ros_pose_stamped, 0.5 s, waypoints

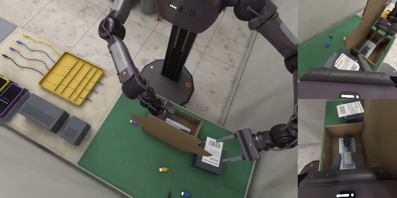R 522 174 83, 0 62 -78, 100 0 1, 38. L 553 399 180, 47 -58 -67, -78 -63 0, 65. Base. Camera 779 145 910, -35 -13 -93, -46 89 5
right_pose: {position: {x: 0.5221, y: 0.1737, z: 0.0834}, orientation: {x: -0.666, y: -0.669, z: -0.236, w: 0.231}}
right_gripper: {position: 0.0382}
left_pose: {position: {x: 0.5532, y: 0.3987, z: 0.1802}, orientation: {x: 0.824, y: -0.394, z: 0.367, w: 0.177}}
left_gripper: {position: 0.0650}
base: {forward: 0.0000, left: 0.0000, turn_left: 0.000}

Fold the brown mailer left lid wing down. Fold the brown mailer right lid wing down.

right_pose: {position: {x: 0.5347, y: 0.0353, z: 0.2130}, orientation: {x: -0.693, y: -0.693, z: -0.143, w: 0.136}}
left_pose: {position: {x: 0.5570, y: 0.3903, z: 0.1971}, orientation: {x: 0.807, y: -0.436, z: 0.353, w: 0.182}}
base: {forward: -0.0001, left: 0.0001, turn_left: 0.000}
